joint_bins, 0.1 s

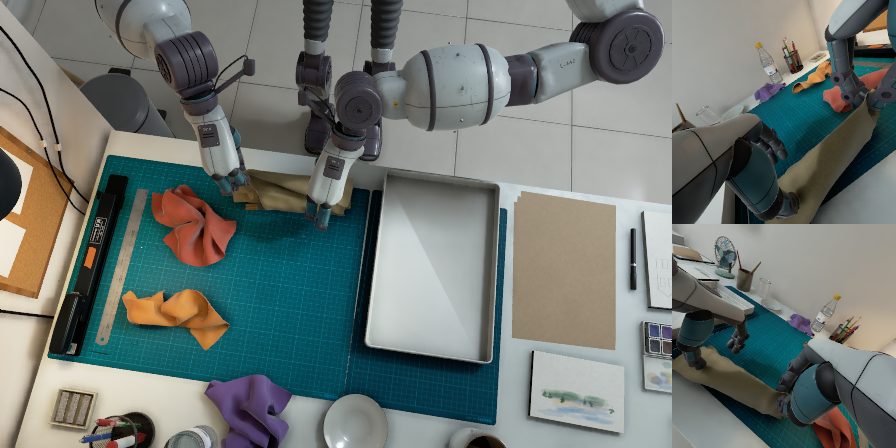R joints 26 44 -32 123 28 -67 38, 560 -161 96, -2 13 -99, 98 20 1, 0, tips 21 51 151, 30 69 154, 6 69 154. L joints 62 38 -83 115 15 -71 78, 575 9 48, 0 -7 -100, -99 12 -1, 57, tips 22 -20 153, 30 -96 154, 6 -99 155. Torso joints 529. Base. Camera 924 78 1038, -29 -3 -96, -14 99 1

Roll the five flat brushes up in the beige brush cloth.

128 128 128 128 128 128 128 1 128 128 128 128 128 128 128 128 128 127 128 128 127 127 128 128 127 128 128 128 128 127 128 128 128 128 128 128 128 128
